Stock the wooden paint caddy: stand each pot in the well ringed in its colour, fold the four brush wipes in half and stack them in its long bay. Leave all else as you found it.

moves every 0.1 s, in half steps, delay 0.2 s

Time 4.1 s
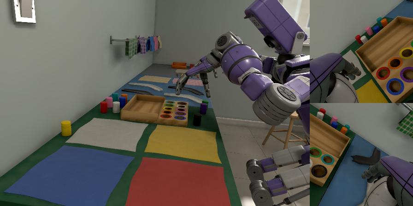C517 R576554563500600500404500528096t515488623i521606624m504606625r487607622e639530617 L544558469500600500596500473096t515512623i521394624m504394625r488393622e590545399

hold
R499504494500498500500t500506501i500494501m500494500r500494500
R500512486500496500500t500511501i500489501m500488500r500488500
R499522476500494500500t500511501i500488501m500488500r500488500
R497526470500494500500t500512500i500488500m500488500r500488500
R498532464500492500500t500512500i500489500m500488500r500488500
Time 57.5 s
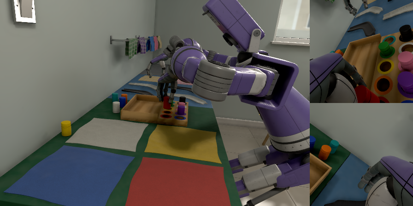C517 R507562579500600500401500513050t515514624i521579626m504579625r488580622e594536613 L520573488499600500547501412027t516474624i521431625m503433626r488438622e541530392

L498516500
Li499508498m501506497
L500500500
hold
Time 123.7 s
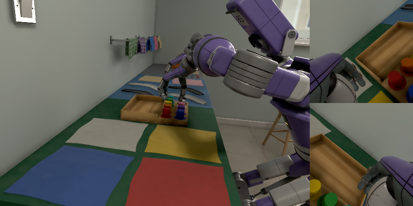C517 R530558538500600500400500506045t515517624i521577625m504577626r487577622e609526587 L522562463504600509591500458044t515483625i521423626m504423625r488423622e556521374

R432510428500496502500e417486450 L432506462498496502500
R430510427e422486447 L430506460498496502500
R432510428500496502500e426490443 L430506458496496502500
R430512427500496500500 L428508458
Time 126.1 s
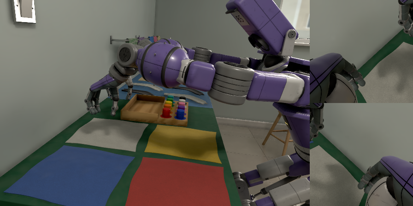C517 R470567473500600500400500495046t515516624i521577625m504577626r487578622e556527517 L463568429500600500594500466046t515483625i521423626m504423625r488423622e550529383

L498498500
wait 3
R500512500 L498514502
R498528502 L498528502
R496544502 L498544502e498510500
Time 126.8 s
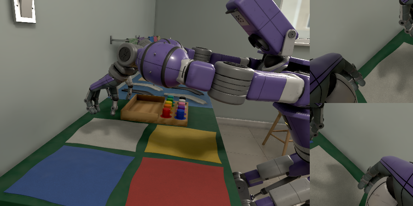C517 R470567474500600500400500495046t515516624i521577625m504577626r487578622e556527518 L463567429500600500594500466046t515483625i521423626m504423625r488423622e550529383

R496548502 L498548502
R498552502 L496552502
R496556504 L496558502
R496554502e498522500 L496554504
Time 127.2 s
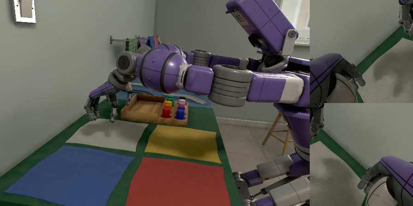C517 R469574474500600500400500495046t515516624i521577625m504577626r487578622e556531518 L462575430500600500594500466046t515483625i521423626m504423625r488423622e549531383

R496550502 L498550502
R498542500 L498542502
R498538500 L498538500
R500532500 L500532502
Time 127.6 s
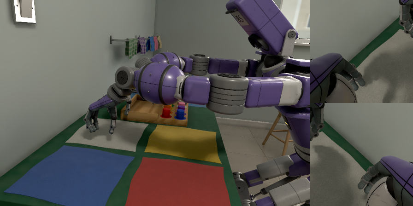C517 R468585474500600500400500495046t515516624i521577625m504577626r487578622e555536518 L461586430500600500594500466046t515483625i521423626m504423625r488423622e549536384

R500526502 L500526500
R500520500 L500520500
R500514500 L500514500
R500508500 L500508500
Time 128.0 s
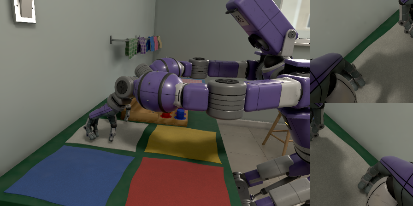C517 R468592474500600500400500495046t515516624i521577625m504577626r487578622e555539518 L461592430500600500594500466046t515483625i521423626m504423625r488423622e549539384

hold
hold
Li499500500
hold
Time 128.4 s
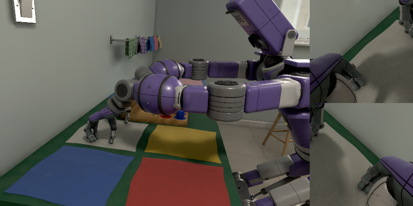C517 R468594474500600500400500495046t515516624i521577625m504577626r487578622e555541517 L461594430500600500594500466046t515483625i521423626m504423625r488423622e549540384

hold
hold
L500502500i500500499
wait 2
R500502500 L502504500
Lt500501500i500500501
R500504500 L500506500
L500508500
R500504500 Lm501500501
Li500499500
Lt500502500
Rt501500500
Rt501503500i500497500m500497500r500497500 Lt500498500i500503500m500503500r500504500
Rt500505500i500495500m500495500r500494500 Lt500495500i500505500m500505500r500506500
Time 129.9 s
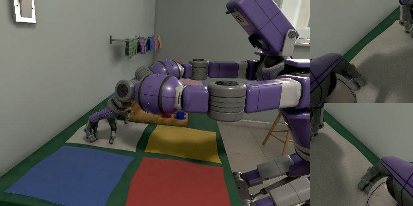C517 R468594474499600500400499495046t515517624i521577625m504578625r487578622e555541517 L461594430500600501594501466045t515483624i521423626m504423625r488423622e549540384

R500504500500500502500i500495500 L502506500500500502500i500505500
Rt500505500i500495500m500494500r500494500 Li500506500m500506500r500506500
R500504500i500495500m500494500r500494500 Lt500495500i500505500m500499500r500506500
Rt500505500i500495500m500494500r500494500 Lt500495500i500505500r500506500
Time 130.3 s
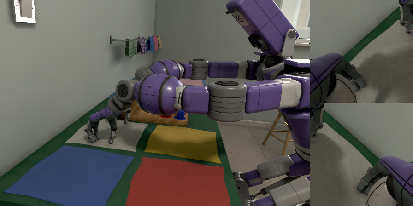C517 R468594474499600500400499495040t515519624i521572625m504574626r487572622e555541518 L461594430499600500594501466040t515482624i521428625m504426626r488428622e549540384

Ri500495500m500494500r500494500 Li500506500r500506500
Rt500506500i500495500m500494500r500494500 Lt501494500i500506500r500506500
Rt501507500i500495500m500494500r500494500 Lt501493500i500506500r500506499
Rt501502500i500494500m500494500r500494500 Lt501498500i500506500r500506499
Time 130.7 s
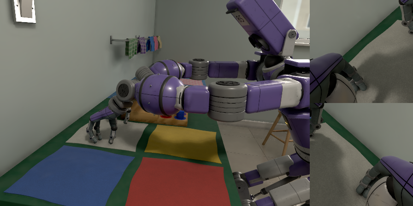C517 R468594474499600500400499495032t514520625i521567626m504567626r487565622e556541518 L462594430499600500594501466037t514481625i521434626m504424626r488435622e549540384

Ri500494500m500494500r500494500 Li500506500r500506500
Ri500494500m500494500r500494499 Li500506500
Ri500494500m500494500r500494499 L498508500i500506500r500505500
Ri500494500m500494500r500494500 Li500507500r500506500
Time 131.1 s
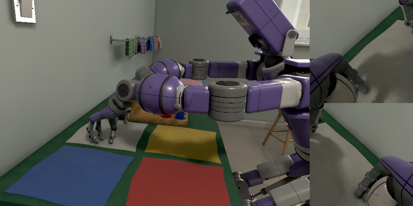C517 R468594474499600500400499495024t515520625i521559626m504559626r487557622e556541518 L462594430499600500594501466033t515481625i521442626m504424626r488444622e549540384

Ri500494499m500494499r500495500 Li500508499
Ri500493499m500494499r500495500 Li500509498r500505500
Rm500494499 Lt501484497i499508497m500504499r500493500
Rt500506499m500498500 Lt502474493i499510495m500508498
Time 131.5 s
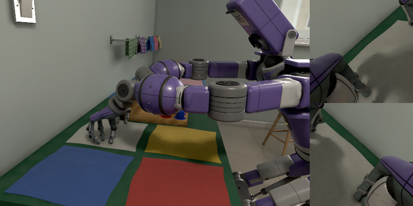C517 R468594474499600500400499495017t515520625i521552625m504551625r487550622e555541518 L462594430499600500594501466029t515481625i521449626m504424626r488450622e549540384

Rt501518497i499495498m500498499 Lt503466490i499512494m500509498r500493500
Rt502529493i499489495m500495497 Li499510495m500508498r500499500
Rt504535489i498486493m501493496 Lt503481493i499512495r500502500
Rm501493497 Lt504481493i500514493m500505499r500504500
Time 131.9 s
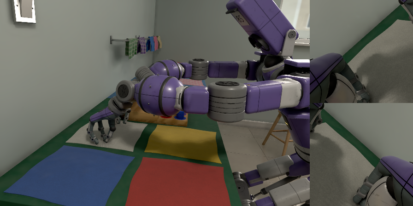C517 R468594474499600500400499495003t515528624i520545624m504547625r487547622e556541518 L461595430499600500594501466005t514463621i519455623m504431624r487443622e549541384

Ri497488494 Lt502503503i501498501m500500503r500505500
Rt503520491i497487493m500494497 Lt502501503m500500503r500506500
Rt503521491 Lt502499502m500502502r500506500
Ri497486493 Lt502497501m500504501
